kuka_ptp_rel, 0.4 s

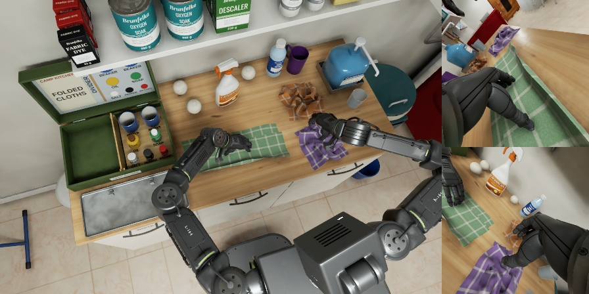R joints 96 74 -96 130 60 -64 55, 474 -246 1081, 3 1 -100, 99 15 3, 53, tips 13 7 105, 18 72 106, 3 72 105, -11 73 102, -24 74 92. L joints 74 25 -93 72 113 -52 -61, 535 24 913, -1 -2 -100, 8 100 -2, 81, tips 13 11 103, 18 -88 104, 3 -89 105, -11 -90 102, -23 -88 86. Torso joints 790. Base. Camera 138 225 2077, 35 -11 -93, -29 -96 1

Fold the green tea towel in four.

R: PTP_REL {A1 -0.04, A2 -0.15, A3 -0.03, A4 -0.27, A5 0.06, A6 0.08, A7 -0.10}
R: GRIP(52.8)
L: PTP_REL {A1 -0.57, A2 -0.50, A3 0.17, A4 -1.08, A5 0.05, A6 -0.05, A7 -0.73}
